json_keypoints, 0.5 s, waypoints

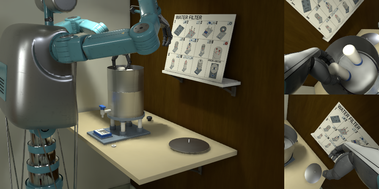R 490 -240 497, -1 0 -100, 99 17 -1, 47, tips 15 16 125, 24 77 125, 6 78 125. L 456 64 346, 0 0 -100, -98 19 0, 46, tips 15 -16 125, 24 -78 125, 6 -77 126. Base. Camera -395 -1467 618, 53 82 -23, 84 -54 1
{"right": {"points": [491.0, -239.8, 616.8, 457.5, -245.8, 497.0, 523.0, -234.4, 496.6], "thumb": [14.7, 16.1, 124.8], "index": [24.3, 77.4, 125.4], "middle": [5.9, 78.0, 125.2]}, "left": {"points": [456.0, 64.0, 465.8, 423.4, 69.9, 345.8, 488.4, 57.7, 345.7], "thumb": [15.4, -16.2, 124.7], "index": [24.1, -77.6, 125.3], "middle": [6.0, -77.2, 125.7]}, "base": [0.0, 0.0, 0.000]}

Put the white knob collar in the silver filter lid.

{"right": {"points": [491.1, -240.0, 616.7, 457.5, -246.0, 496.9, 523.2, -234.5, 496.5], "thumb": [14.8, 16.1, 124.8], "index": [24.3, 77.3, 125.5], "middle": [5.7, 78.2, 125.2]}, "left": {"points": [455.3, 63.2, 466.9, 423.3, 58.4, 346.7, 488.7, 68.7, 347.1], "thumb": [15.4, -16.4, 124.7], "index": [24.1, -77.4, 125.3], "middle": [5.9, -77.0, 125.6]}, "base": [0.1, 0.0, 0.000]}
